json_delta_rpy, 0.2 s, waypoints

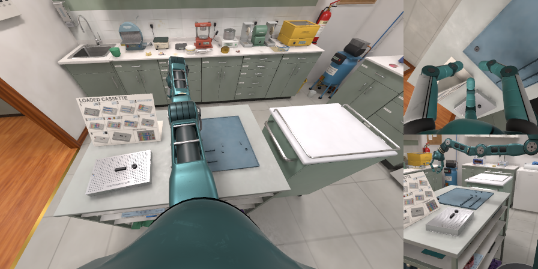R 767 166 252, 14 6 -99, -90 -40 -16, 36, tips 0 -26 152, 23 13 152, -23 13 153. Base. Camera 106 3 721, 63 2 -78, 3 -100 0

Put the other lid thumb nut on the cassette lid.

{"arm": {"position": {"x": 0.0, "y": 0.0, "z": -23.0}, "index": {"index_x": 0.0, "index_y": 0.3, "index_z": -0.1}, "middle": {"middle_x": -0.5, "middle_y": 0.6, "middle_z": 0.0}}}
